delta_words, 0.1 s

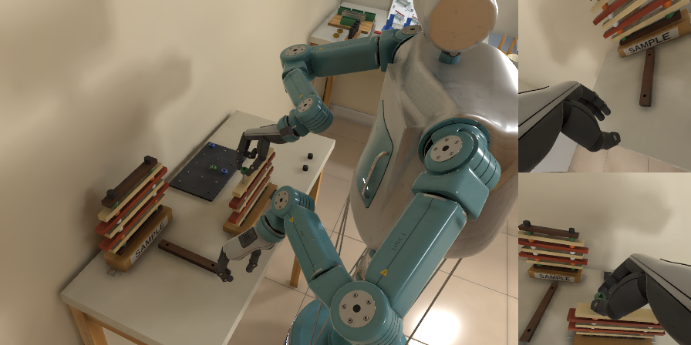R 8 686 822, -35 86 -36, -72 0 69, 6, tips 15 30 124, 16 60 126, 7 44 69. L 6 809 603, 0 100 0, 94 0 34, 34, tips 15 -22 124, 21 -71 125, 4 -71 125. Camera 892, 4 65 76, 100 -6 0

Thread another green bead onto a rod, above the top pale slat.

R down 21 tipaway 0 close 6t500502499i500498499m500500500 L right 0 close 1t500500500i500500500m500500500
